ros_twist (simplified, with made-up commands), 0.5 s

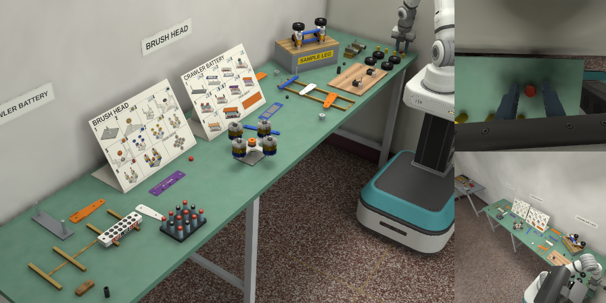R -296 -326 16, -20 -2 -98, -11 99 0, 33. Base. Camera 2318 599 1239, -64 -51 -58, -62 78 0

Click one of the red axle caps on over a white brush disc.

twist: {linear: {x: 0.001, y: 0.001, z: 0.000}, angular: {x: 0.00, y: 0.00, z: 0.00}}
gripper: {position: 0.000}
cmd_vel: {linear: {x: 0.000, y: 0.000}, angular: {z: 0.000}}
